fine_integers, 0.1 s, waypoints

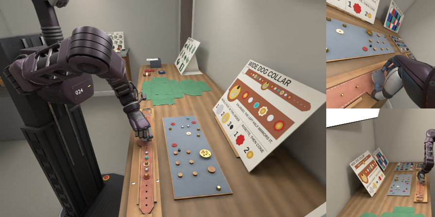R 409 -60 920, 1 0 -100, 80 -59 1, 22, tips 14 15 91, 14 62 92, 5 38 52, -9 36 47, -18 35 43. Camera 642 -545 1339, -26 84 -48, 96 28 -4
40888,-5955,91981,28026,14148,124,2195,1403,1533,9094,1353,6172,9227,517,3804,5249,-852,3557,4700,-1797,3466,4287

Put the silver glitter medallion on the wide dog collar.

40062,-5705,91545,28356,13548,-15,703,1345,2294,8887,1560,5158,8789,519,3806,5241,-882,3496,4759,-1761,3465,4287
